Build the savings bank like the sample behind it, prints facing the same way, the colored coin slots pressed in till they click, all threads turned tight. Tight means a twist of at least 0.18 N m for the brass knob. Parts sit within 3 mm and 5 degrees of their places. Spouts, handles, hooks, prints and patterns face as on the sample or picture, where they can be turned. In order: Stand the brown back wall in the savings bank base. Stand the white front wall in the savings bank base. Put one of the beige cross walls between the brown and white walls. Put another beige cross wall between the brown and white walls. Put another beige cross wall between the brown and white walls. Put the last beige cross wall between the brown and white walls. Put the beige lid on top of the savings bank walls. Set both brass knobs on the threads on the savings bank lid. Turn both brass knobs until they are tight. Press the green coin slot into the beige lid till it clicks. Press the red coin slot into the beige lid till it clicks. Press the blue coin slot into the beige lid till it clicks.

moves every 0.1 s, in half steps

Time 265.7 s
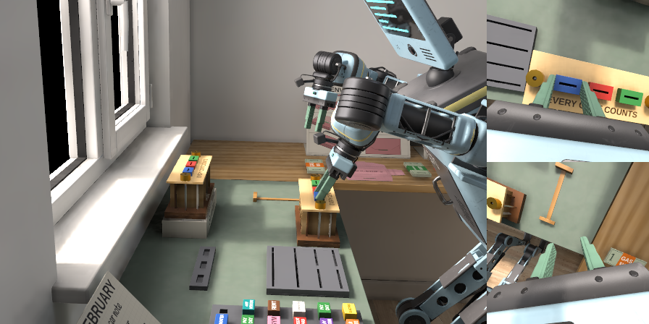C516 R557610712482598489446500584044e623579767 L549633616455589503505500600043e559557545

L500512500
hold
L500504500500500498500
hold
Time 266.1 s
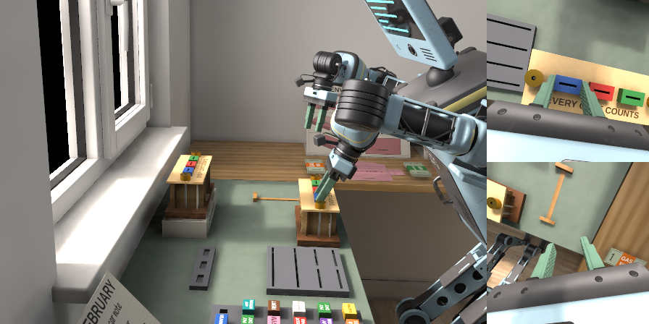C516 R557610712482598489446500584044e623579767 L549634616455589503505500600043e559558545

hold
L500512500
L500520500
L500526500
L500532500
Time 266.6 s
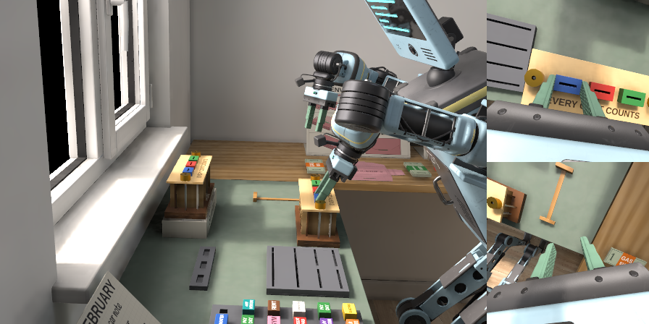C516 R558610712482598489446500584044e623579767 L549634616454589503505499600043e558558545

hold
hold
L500524500
L500514500
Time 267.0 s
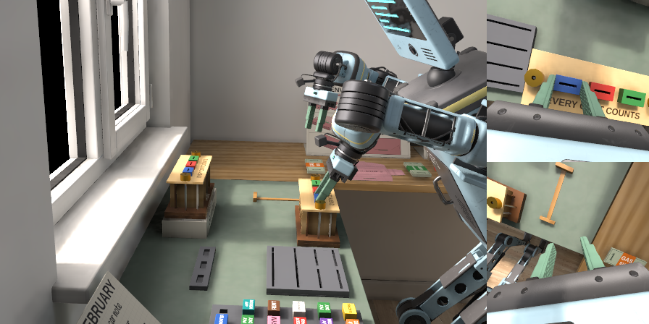C516 R558610712482598489446500584044e623579767 L549634616453588503505500600043e558559545

L500506502
L500498502
L500496502e502492498
Le502492498
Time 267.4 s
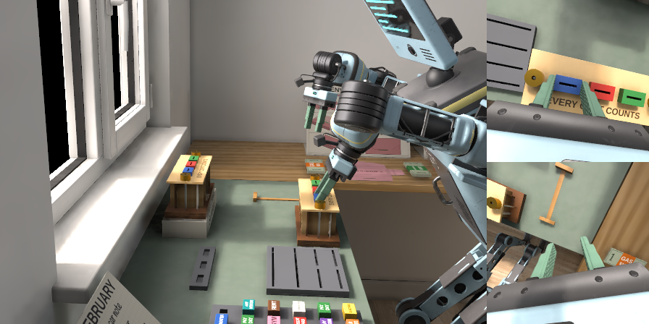C516 R557610712482598489447500584044e623579767 L549634616455589503505500600043e559558545

hold
hold
hold
L500500500
L500502500500502500510
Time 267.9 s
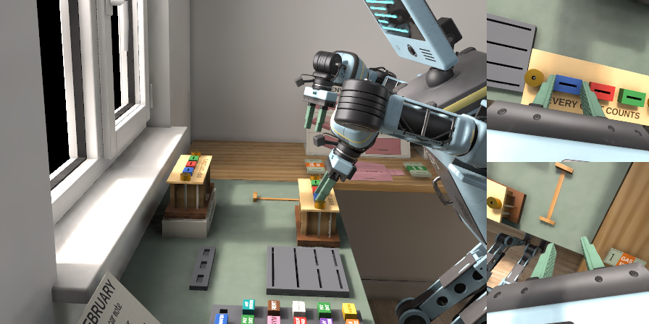C516 R557610712482598489446500584044e623579767 L549634616455589503505500600043e559558545

hold
L500502500500500498500
hold
L500498500
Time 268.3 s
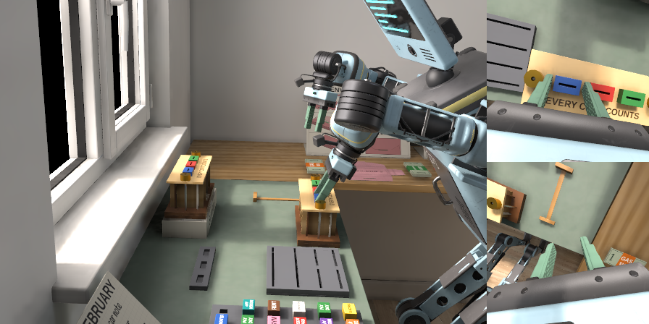C516 R557610712482598489446500584044e623579767 L549634616455589503505499600053e559558545

L500482498
L501460496
L501436490e519460479
L503420482e528450472
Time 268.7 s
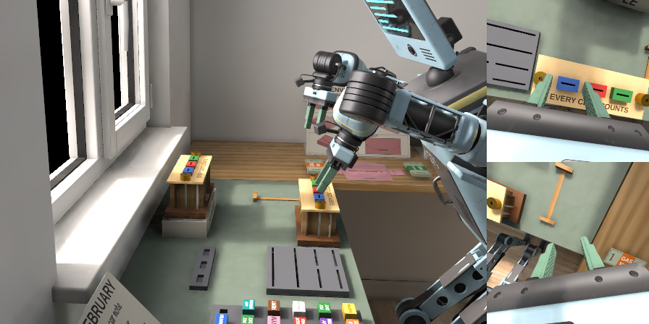C516 R557610712482598489446500584044e623579767 L549624615455589503505499600053e561553542

L503414468
L505422454498500498500
L505440442
L505460440e531504430
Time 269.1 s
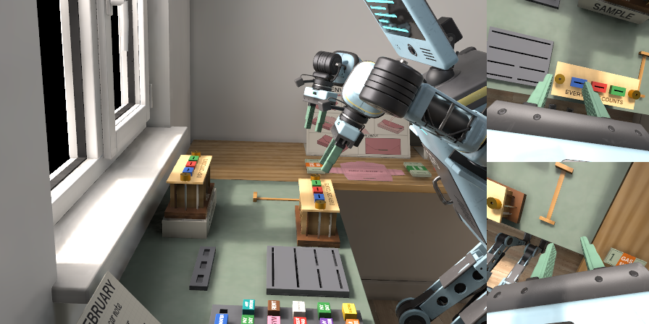C516 R557610712482598489446500584044e623579767 L550608604456590503505499600053e569546530

L506480446500500498500e521524442
L505494452e518526446
L505498442e531518442
L506500430498500500500
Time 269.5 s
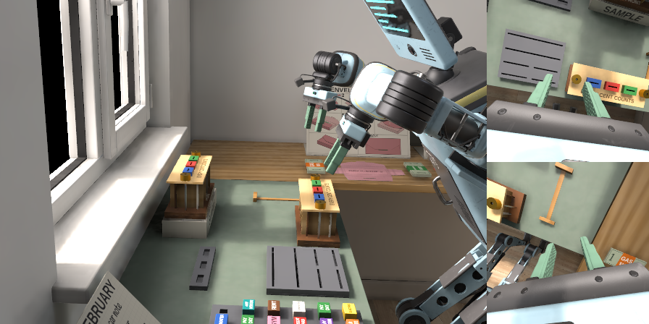C516 R557610712482598489446500584044e623579767 L552607592457590503506499600053e574550516

L505500436498500498500
L505500452
L502500476
hold
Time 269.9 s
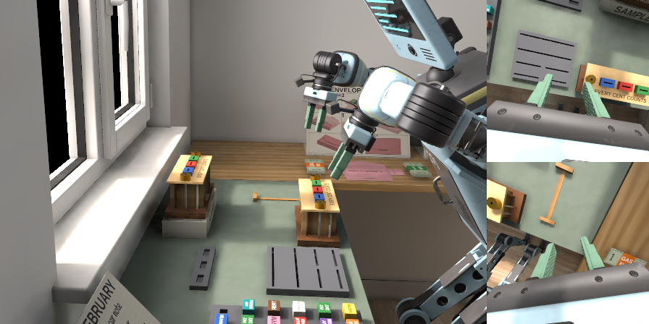C516 R557610712482598489446500584044e623579767 L552607584458591503506499600053e581554506

hold
L500502500
hold
hold
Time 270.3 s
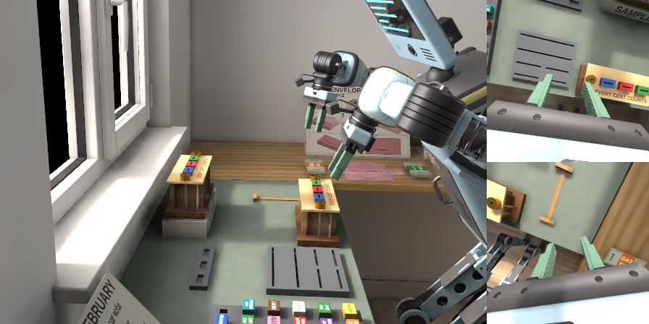C516 R557610712482598489446500584044e623579767 L552607584458591503506500600053e581554506

hold
hold
hold
hold
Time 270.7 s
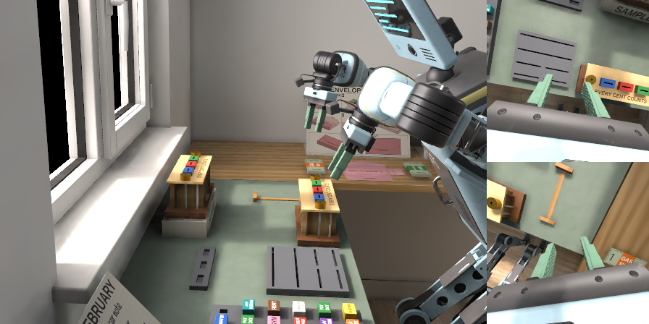C516 R557610712482598489446500584044e623579767 L552607584458591503506500600053e581554506

hold
hold
hold
hold
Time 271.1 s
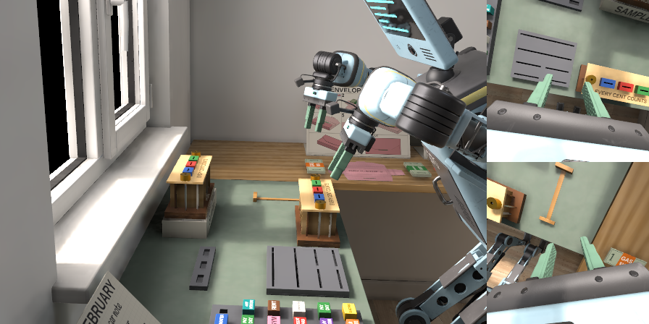C516 R557610712482598489446500584044e623579767 L552607584458591503506500600053e581554506

done
